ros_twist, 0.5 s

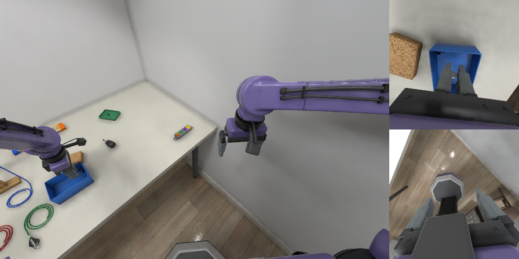R 392 -162 1037, 0 0 -100, 0 -100 0, 94. L 455 473 847, -4 8 -100, -84 -54 -1, 16. Base. Camera 128 -6 1442, 66 -5 -75, -8 -100 0

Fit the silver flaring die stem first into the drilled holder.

right_twist: {linear: {x: 0.000, y: 0.000, z: 0.000}, angular: {x: 0.00, y: 0.00, z: 0.00}}
right_gripper: {position: 0.094}
left_twist: {linear: {x: 0.101, y: -0.188, z: 0.014}, angular: {x: -0.44, y: -0.26, z: -0.10}}
left_gripper: {position: 0.000}
cmd_vel: {linear: {x: 0.000, y: 0.000}, angular: {z: 0.000}}
